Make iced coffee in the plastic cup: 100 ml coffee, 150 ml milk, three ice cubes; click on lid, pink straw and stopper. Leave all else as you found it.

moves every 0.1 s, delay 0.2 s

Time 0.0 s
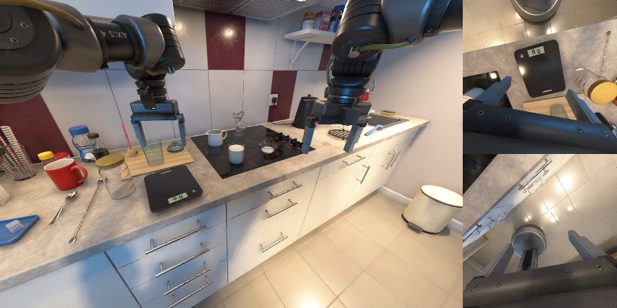C528 R563549343500600500600500505110e588483283 L447551359500600500400500495110e437494296 E496528

hold
E509507
E530523
E552539
E560545
E546535
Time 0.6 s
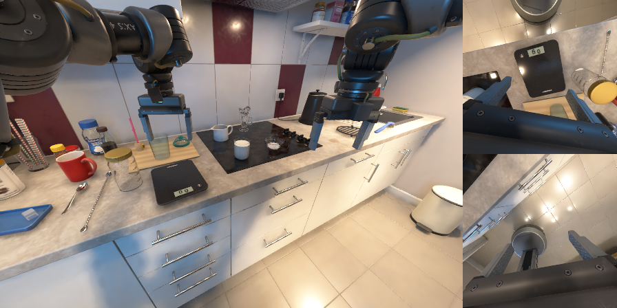C532 R573547336500600500600500496110e592481275 L459549363500600500400500504110e443492301 E502532

hold
hold
hold
hold
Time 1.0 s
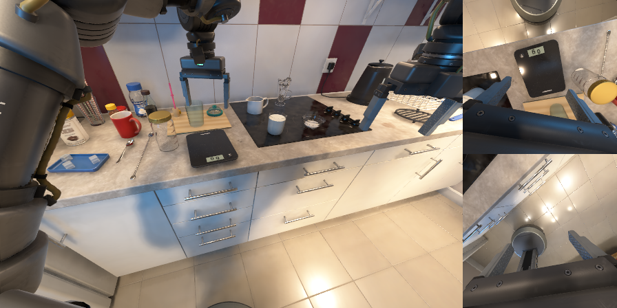C539 R589545324500600500598500481110e599478260 L481547368500600500402500519110e456489310 E511539

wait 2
R499500493 L506504500501502499500
R497500484 L514511500502505498500e489498503
R494499469 L528522501503510497500e485501505
R492499459 L540529500504515495500e486506510
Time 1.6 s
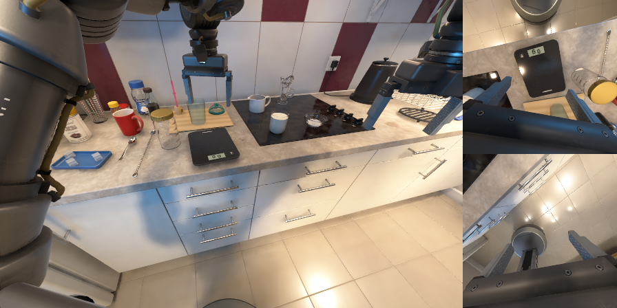C539 R589545321500600500598500480110e601478258 L483549368501600501403501522110e454489310 E511539

R492499456 L549534500506518494500
R493500462 L550536501506518493500
R495500474 L544532502506516494500
R496500484 L535527503505513495500
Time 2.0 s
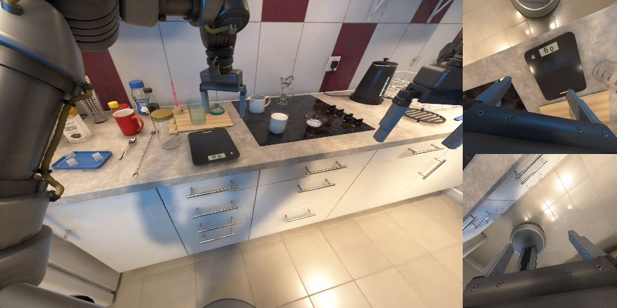C539 R587545308500600501598500480110e609478246 L497559369507600506408504540110e451494316 E511539

R498500492 L525518502504509497500
R499500496 L516511500502505498500
L508505500501503499500
hold
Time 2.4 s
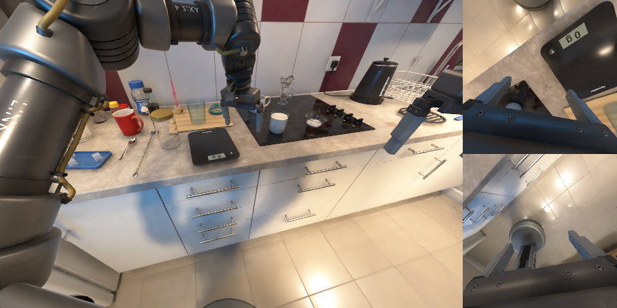C539 R585545302500600500598500480110e611478243 L510569369513599510416506554110e453498319 E511539

hold
hold
hold
R500498500 L500498499
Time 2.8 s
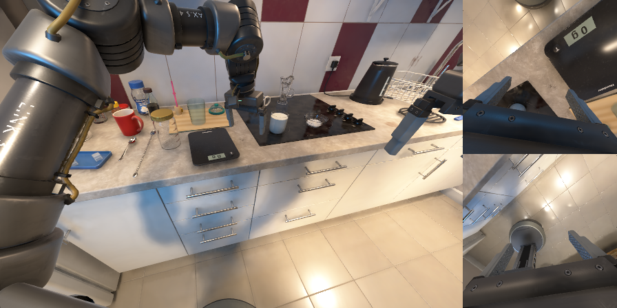C539 R585545302500600500598500480110e611478243 L511570369514599510417506555110e453499319 E511539

R500494500e498493498 L500494499e499494500
R500487500e498486498 L500487500e499487500
R499480500e499479499 L499479500e499480501
R499474500e498475500 L499474500e500476500
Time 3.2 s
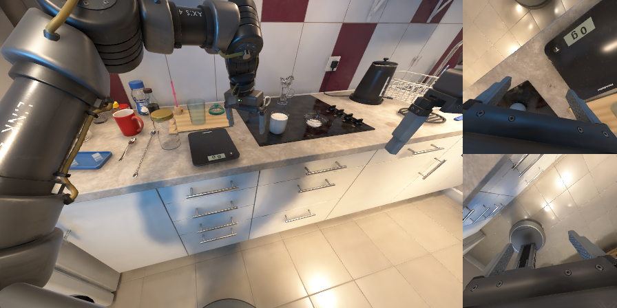C539 R585544302500600500598500480110e610478242 L511569369514599510417506555110e453499319 E511539

R500470500e497473499 L500470500e500473499
R500471500e498474499 L501471500e501474498
R500474500e499475500 L500474500e500475499
R500477500e500477500 L500477500e499476500
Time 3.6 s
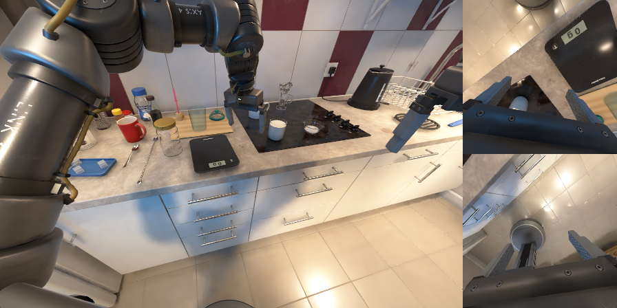C539 R585543302500600500598500480110e609478242 L511568369514599510417506555110e453499319 E511539

R500477500e501477500 L500477500e499476500
R500475500e500477500 L500475500e499476500
R500475499e500476500 L500476500e499476500
R500476499e500476500 L500476500e499476500
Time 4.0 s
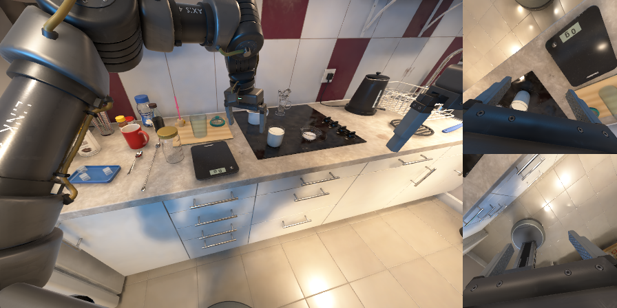C539 R585543302500600500598500480110e609477242 L511568369514599510417506555110e453498319 E511539

R500477500e500477500 L500477500e499477500
R500477500e500477500 L500477500e499477500
R500477500e500477500 L500477500e499477500
R499480500e502478500 L500479500e498478501
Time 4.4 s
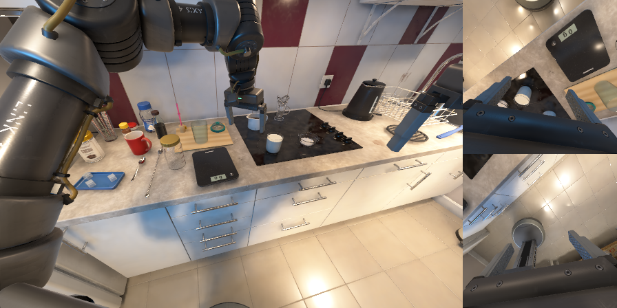C539 R585543302500600500598500480110e609477242 L511568369514599510417506555110e453498319 E511539

R499485500e504481502 L500484500e497481503
R500492500 L500492500
hold
hold
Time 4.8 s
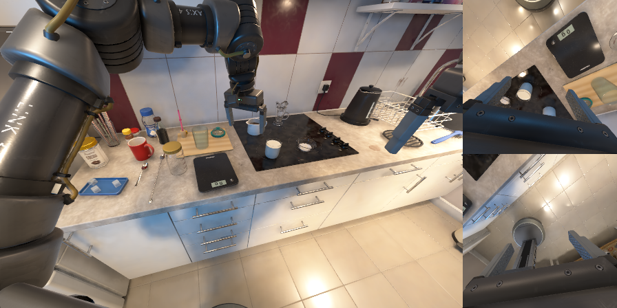C539 R585545302500600500598500480110e611478243 L511569369514598510417506555110e453499320 E511539

hold
hold
hold
B500500495
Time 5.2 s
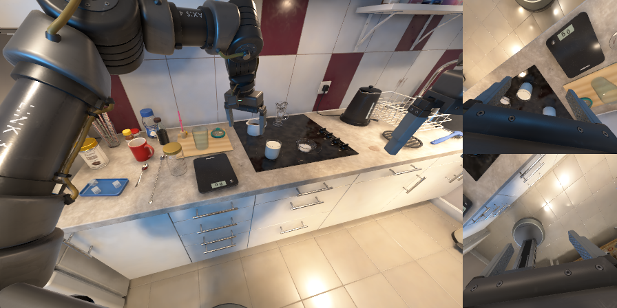C539 R585545302500600500598500480110e610478243 L511569369514599510417506555110e453499319 E511539

B500500485
B500500472
L502499499 B500500460
R502499498 L503499498 B500500449
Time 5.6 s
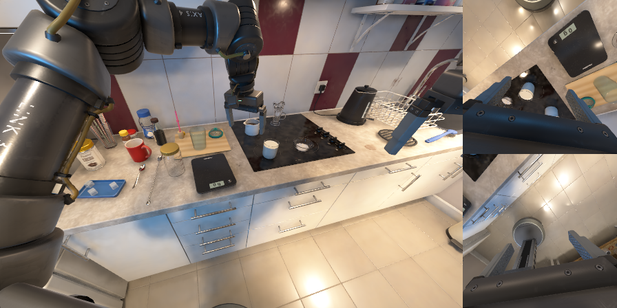C539 R585545302500600500598500480110e611478242 L511569369514599510417507555110e453499319 E511539

R502499498 B500500439
B500500432
B500500427
R500500499 L500499500 B500500422
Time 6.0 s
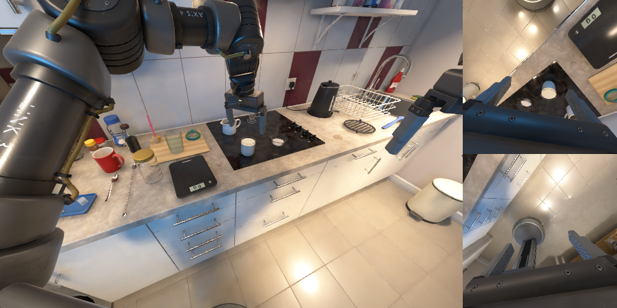C539 R585544302500600500598500480110e610478242 L512569369514599510417506555110e453499319 E511539

L501499500 B500500421
B500500422
B500500424
B500500428
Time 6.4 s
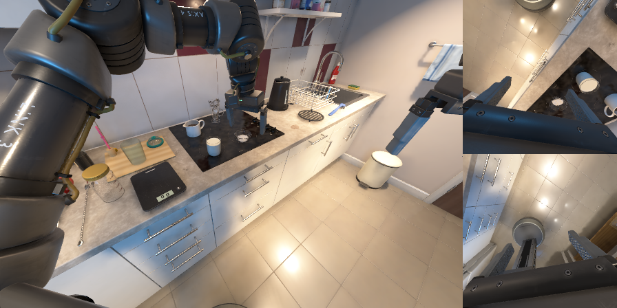C539 R586545302500600500598500480110e610478245 L512569369514599510417506555110e450499318 E511539

B500500435
B500500445
L498500500 B500500454
B500500466
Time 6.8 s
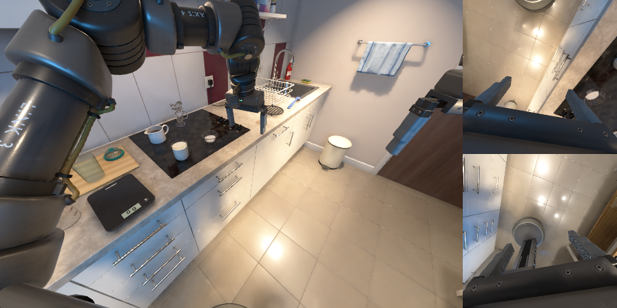C539 R586545302500600500598500480110e610478242 L512569369514599510417506555110e454499319 E511539

R498499501 B500500478
L498500500 B500500490
R497500501 L497500500
R498500501
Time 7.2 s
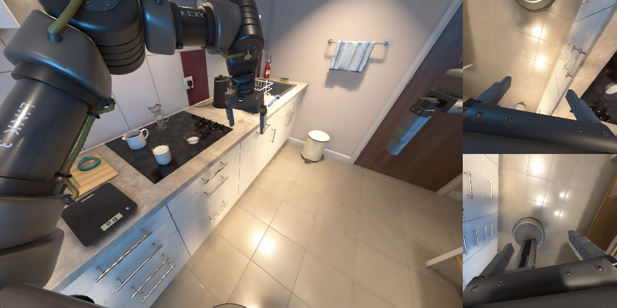C539 R585544302500600500598500480110e610478243 L511569369514599510417506555110e453499319 E511539

hold
hold
hold
B502500500
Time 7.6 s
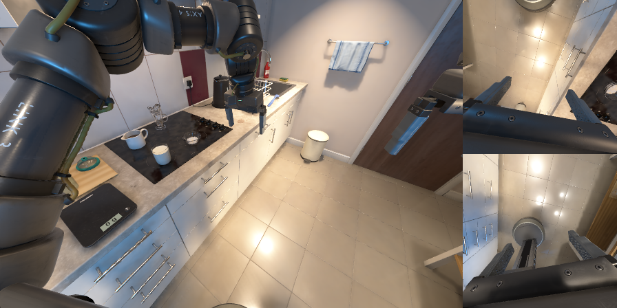C539 R585544302500600500598500480110e611478243 L511569369514599510417506555110e453499319 E511539

B509500500
B519500500
B530500501
B539500502
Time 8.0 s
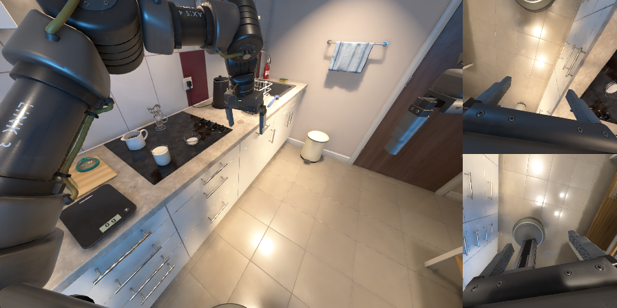C539 R585544302500600501598500480110e611478242 L511569369514598510417506555110e453499319 E511539

B548500502
B556500502
B562500502
B566500503
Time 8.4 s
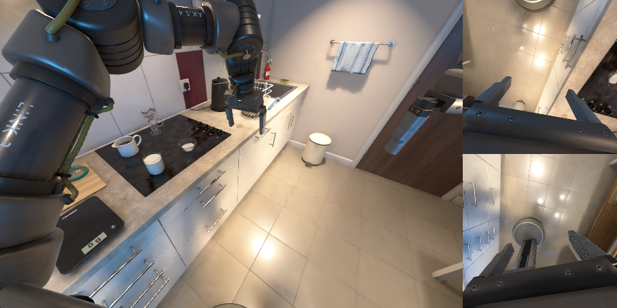C539 R585544302500600500598500480110e610478240 L511569369514599510417506555110e452499317 E511539

B569500503
B570500503
B569500502
B566500502
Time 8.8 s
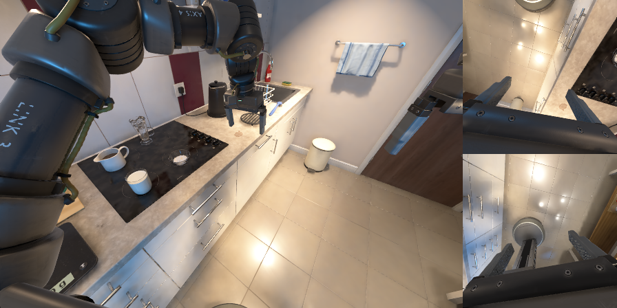C539 R585545302500600500598500480110e610478239 L511569369514599510417506555110e452499315 E511539

B560500502
B555500502
B548500502
B538500502
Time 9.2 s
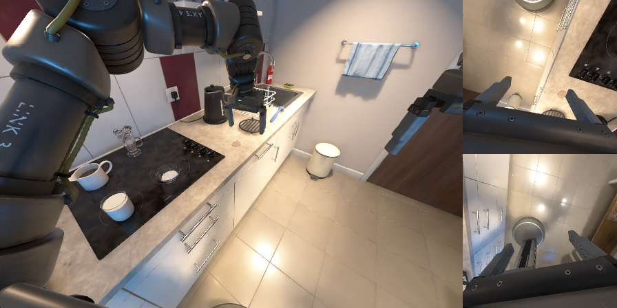C539 R585545302500600500598500480110e610478242 L511569369514599510417506555110e453499319 E511539

B529500501
L499498497 B518500501
B508500501
B501500505
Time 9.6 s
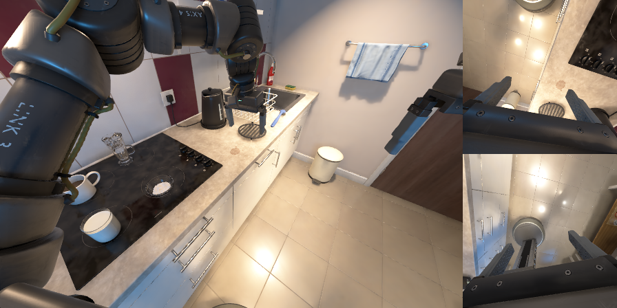C540 R585545302500600500598500480110e610478242 L511570369514599509417506555110e453499318 E511539

B499500513
B500500524
R498500502 B500500534
L498501503 B500500544
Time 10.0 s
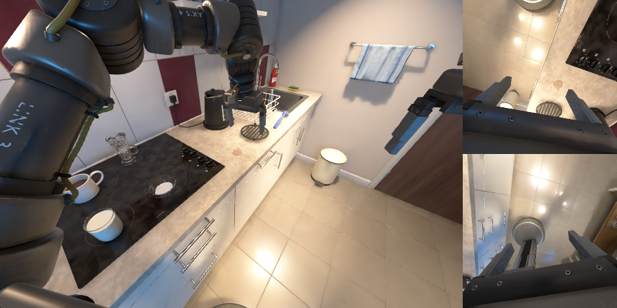C539 R585544302500600500598500480110e610478242 L511569369514599510417506555110e454499321 E511539

R498500502 B500500553
L497499499 B500500560
B500500567
R499500500 B500500573
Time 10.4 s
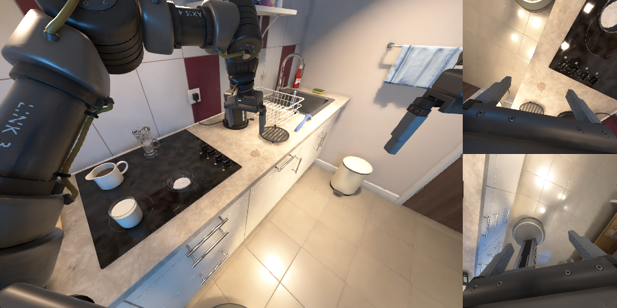C539 R585544302500600500598500480110e610478243 L511569369514599510417506555110e452499319 E511539

B500500577
B500500581
L499500500 B500500582
R499499499 B500500583
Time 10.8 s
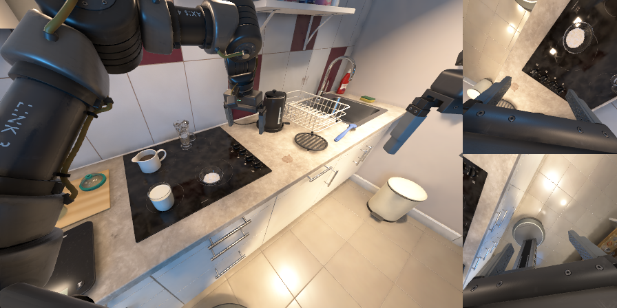C539 R585545302500600500598500480110e611478239 L511569369514599510417506555110e455499320 E511539

B500500582
B500500579
B500500577
B500500572
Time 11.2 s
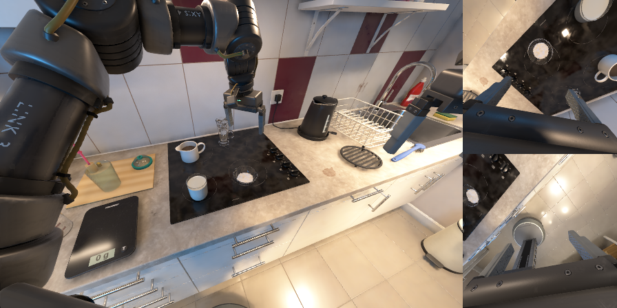C539 R585544302500600500598500480110e611478240 L511569369514599510417506555110e455499320 E511539

B500500566
B500500558
B500500551
R501500499 B500500542
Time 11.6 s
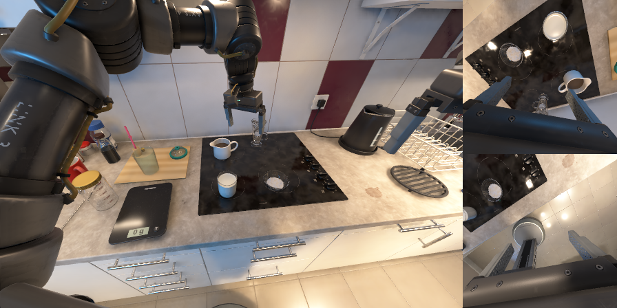C539 R585544302500600500598500480110e610478243 L511569369514599510417506555110e452499319 E511539

L502500499 B500500534
B500500524
R501500499 B500500512
R502500498 L502499499
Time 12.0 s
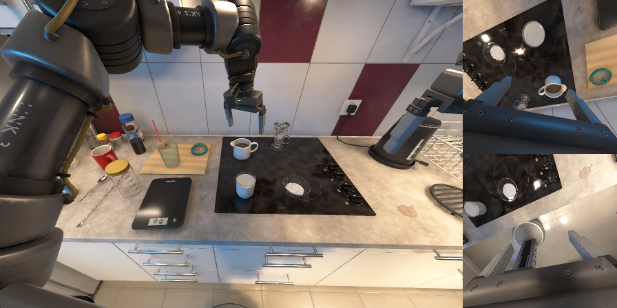C539 R585544302500600500598500480110e611478242 L511569369514599510417506555110e453499320 E511539

hold
hold
hold
hold
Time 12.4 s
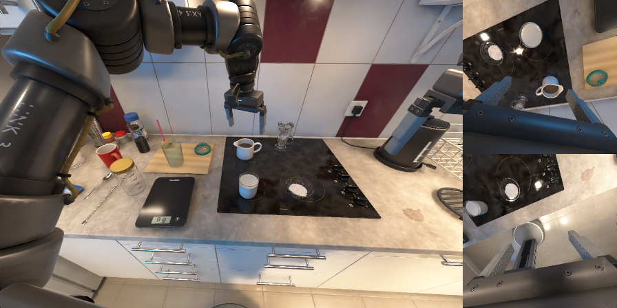C539 R585545302500600500598500480110e610478243 L511569369514599510417506555110e453499320 E511539

L499506501500502500500
L499513502501504499500
L498527505502507498500
L497538508503510497500
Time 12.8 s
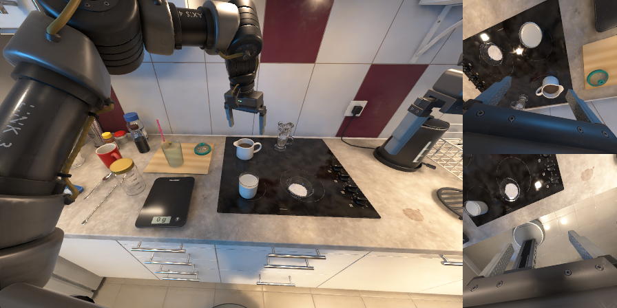C539 R585545302500600500598500480110e610478243 L511572369515598510419506558110e452500320 E511539

L496549515504514497500
L496552522505517497500
L498548532506518497500e496531518
L501539541506517496500e505530515
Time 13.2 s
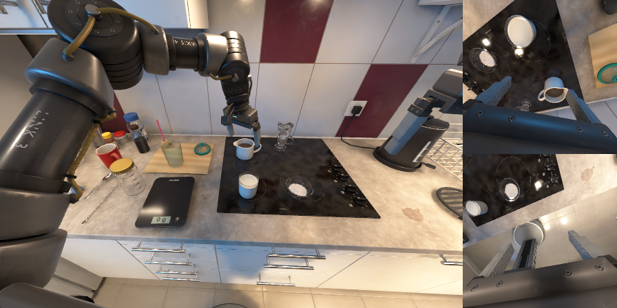C539 R585544302500600500598500480110e611478243 L510591376521597512432506573110e447510328 E511539

L503529548506516496500e513533513
L503522550506515497500e519535511
L502517545505513497500e523534509
L502512537504510498500e524532506
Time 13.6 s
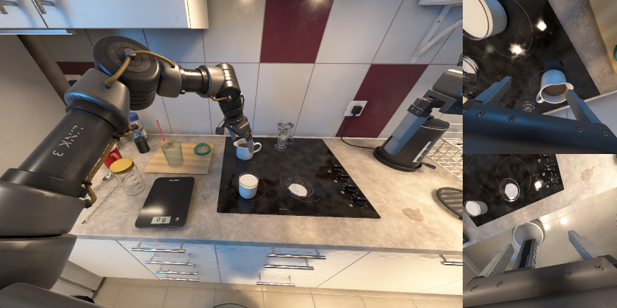C539 R585544302500600500598500480110e610478243 L511601391527595513447503585110e451522333 E511539

L502508528503507498500e521529504
L502505519503505499500e515520502
L501503510
hold
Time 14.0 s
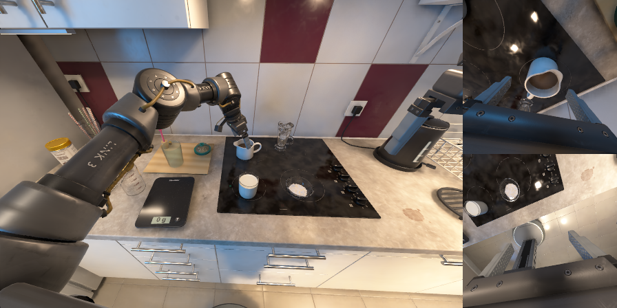C539 R585545302500600500598500480110e610478243 L511605403531594514457501590110e459533335 E511539

L500500501
hold
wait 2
L502506501
L505515503
